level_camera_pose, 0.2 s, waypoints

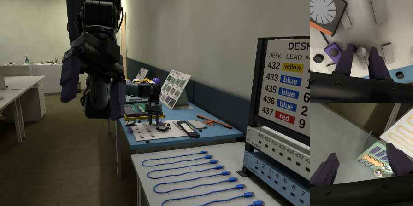R -102 101 381, 8 74 -67, 61 49 62, 94. L -2 463 1314, 0 100 1, -97 0 24, 32. Base. Camera 490, 0 25 97, 100 -1 0
R474525345508574433561549562094 L499616579500600501403500524032 B500500500

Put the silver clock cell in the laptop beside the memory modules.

L499616579500600501403500524016
